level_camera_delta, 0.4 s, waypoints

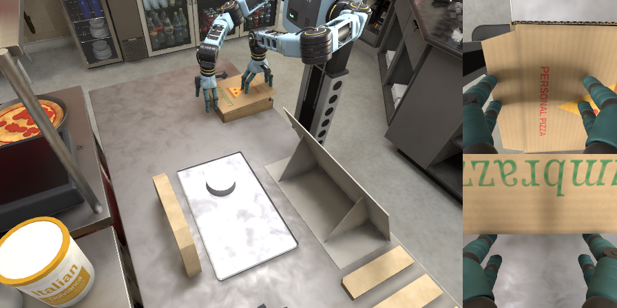R -107 765 1025, -10 99 -5, 43 0 -90, 105, tips 19 -60 131, 19 61 131, -19 60 131, -19 -60 131. L 116 728 1089, 2 100 1, -90 2 -43, 105, tips 18 60 131, 19 -61 131, -19 -60 131, -19 60 131. Base. Camera 811, 0 73 68, 100 0 0

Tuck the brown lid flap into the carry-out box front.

R500500500500500500499t500500500i500500500m500500500r500500500 L504515502488500525501t500500500i500500500m500500500r500500500 B500500500
